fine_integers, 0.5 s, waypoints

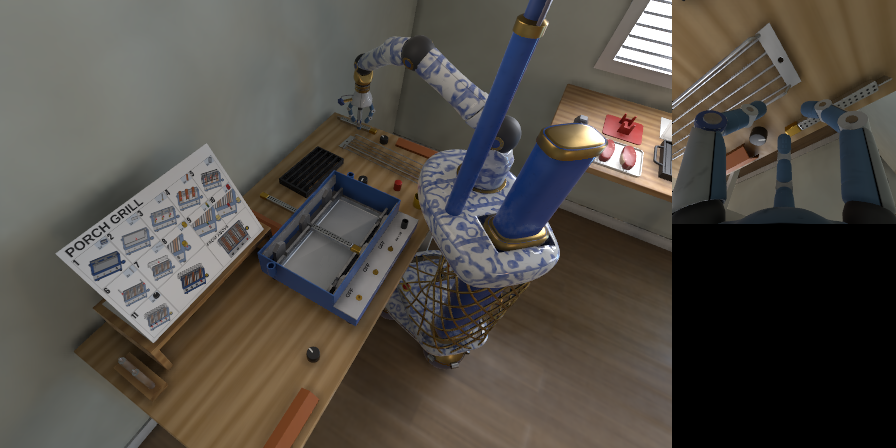R 557 277 92, 0 -2 -100, 94 -34 1, 46, tips 0 -31 147, 26 15 147, -26 16 147. Base. Camera -705 684 1020, 61 -16 -77, -21 -98 3
55671,27701,9228,25620,17889,-107,4563,0,-3129,14679,2642,1532,14658,-2630,1567,14679,0,0,0

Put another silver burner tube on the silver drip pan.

64621,24496,6732,28774,12432,-7,4614,0,-3195,14690,2639,1517,14651,-2663,1577,14688,17,-7,-5
